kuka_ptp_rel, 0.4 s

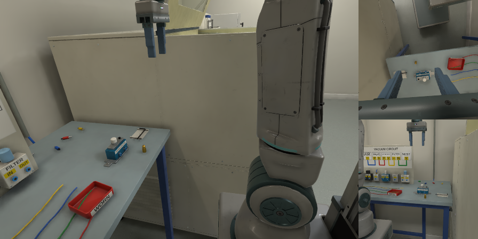R joints 11 1 -29 81 1 98 -32, 364 -240 391, 0 0 -100, 12 99 0, 63. Torso joints 501. Base. Camera 184 312 453, 20 -87 -44, -98 -20 -5

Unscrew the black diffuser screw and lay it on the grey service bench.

PTP_REL {A1 0.26, A2 13.24, A3 -2.72, A4 -12.59, A5 6.98, A6 1.33, A7 32.69}
GRIP(27.6)
